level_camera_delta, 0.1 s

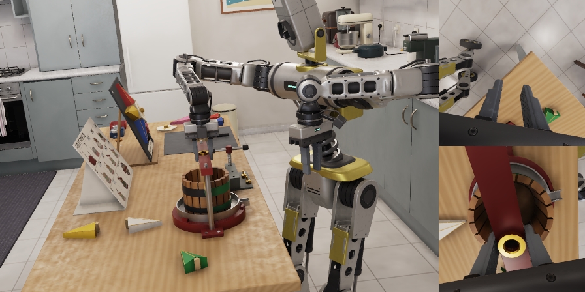R -97 558 1711, 0 100 0, 100 0 9, 36. L 201 484 1326, 0 100 0, -80 0 -60, 27. Base. Camera 776, -2 29 96, 100 8 0

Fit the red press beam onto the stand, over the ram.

R500501500500500500516 L500500500 B500500500
